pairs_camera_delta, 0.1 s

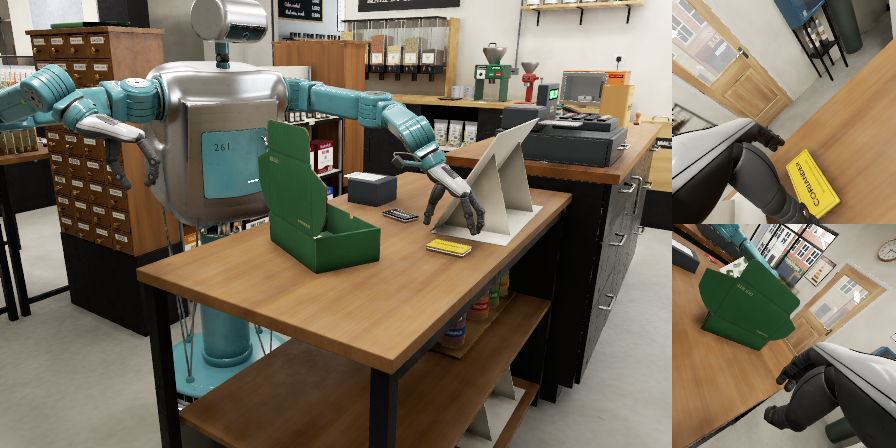R -376 -82 1002, 20 94 27, 98 -16 -15, 33, tips 15 23 125, 21 71 126, 4 71 125. L 263 2 1205, 0 95 30, -82 -17 54, 96, tips 15 12 123, 21 -104 125, 4 -107 125. Base. Camera 425, 0 -95 -30

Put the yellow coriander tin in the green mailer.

R: position x=+0 y=+0 z=+0 rotation rx=-0.1 ry=-0.1 rz=+0.0 grip=-1 thumb thumb_x=+0 thumb_y=+0 thumb_z=+0 | L: position x=+0 y=+29 z=+9 rotation rx=-0.1 ry=+0.0 rz=-0.1 thumb thumb_x=+0 thumb_y=+0 thumb_z=+0 index index_x=+0 index_y=-1 index_z=-1 middle middle_x=+0 middle_y=+0 middle_z=+0 | base forward=+0 left=+0 turn_left=+0.0
